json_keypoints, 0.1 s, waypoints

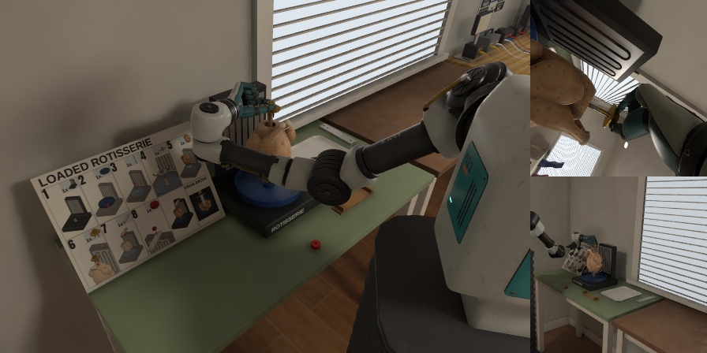R 420 -502 1157, -83 -55 -12, 55 -84 2, 8, tips 16 31 124, 16 61 125, 7 45 63, -10 43 56, -22 42 51. Base. Camera 252 419 1609, 15 -79 -60, -98 -19 1
{"arm": {"points": [519.0, -436.9, 1171.7, 412.0, -490.8, 1156.4, 427.1, -513.8, 1157.0], "thumb": [15.9, 30.6, 124.2], "index": [16.1, 61.4, 125.3], "middle": [6.7, 44.8, 62.8], "ring": [-10.1, 43.2, 55.8], "little": [-22.1, 42.1, 50.5]}, "base": [0.0, 0.0, 0.000]}

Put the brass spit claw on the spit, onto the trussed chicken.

{"arm": {"points": [519.1, -437.7, 1152.5, 414.1, -494.7, 1137.3, 425.1, -511.5, 1137.7], "thumb": [17.2, 47.5, 119.1], "index": [18.4, 45.3, 119.6], "middle": [6.7, 44.8, 62.7], "ring": [-10.2, 43.5, 55.7], "little": [-21.8, 42.1, 50.5]}, "base": [-0.3, -0.3, 0.000]}
